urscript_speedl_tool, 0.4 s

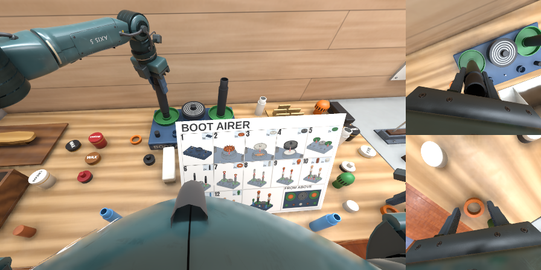R 569 511 135, -1 100 1, 49 0 87, 62. L -157 333 514, 10 98 16, 86 0 -50, 35. Base. Head -3 49. Camera 530, 0 76 65, 100 0 0

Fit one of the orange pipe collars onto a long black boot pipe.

speedl(in_tool([0.000, 0.001, 0.007, 0.00, 0.00, 0.00]), a=5) # right
rq_move(156) # right
speedl(in_tool([-0.007, 0.000, 0.048, 0.00, 0.00, 0.00]), a=5) # left
rq_move(179) # left
set_base([0.000, 0.000, 0.000])
set_head([0.00, 0.00])
